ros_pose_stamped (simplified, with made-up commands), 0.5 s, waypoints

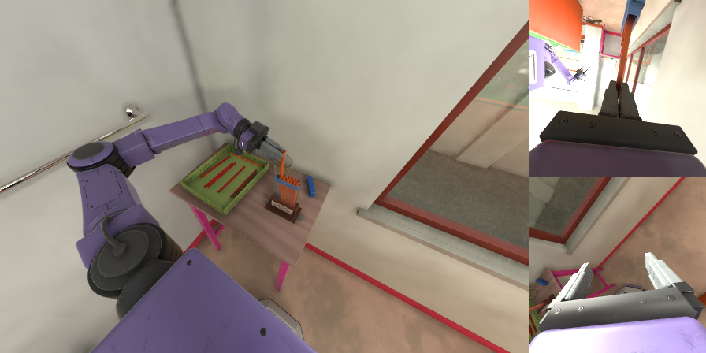R 298 -480 293, 58 -6 -81, -46 -84 -27, 94. L 473 238 294, 7 -96 -29, 100 8 -1, 9. Base. Head 35 49. Camera 114 45 657, 54 38 -75, 57 -82 0
right_pose: {position: {x: 0.2984, y: -0.4795, z: 0.2928}, orientation: {x: -0.912, y: 0.272, z: -0.302, w: 0.058}}
right_gripper: {position: 0.0940}
left_pose: {position: {x: 0.4733, y: 0.2384, z: 0.2944}, orientation: {x: 0.543, y: 0.590, z: -0.407, w: 0.437}}
left_gripper: {position: 0.0089}
base: {forward: 0.0000, left: 0.0000, turn_left: 0.000}
head: {pan: 0.610, tilt: 0.855}

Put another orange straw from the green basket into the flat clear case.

right_pose: {position: {x: 0.2986, y: -0.4798, z: 0.2924}, orientation: {x: -0.912, y: 0.272, z: -0.302, w: 0.058}}
left_pose: {position: {x: 0.4733, y: 0.2384, z: 0.2104}, orientation: {x: 0.544, y: 0.591, z: -0.406, w: 0.436}}
left_gripper: {position: 0.0179}
base: {forward: 0.0000, left: 0.0000, turn_left: -0.001}
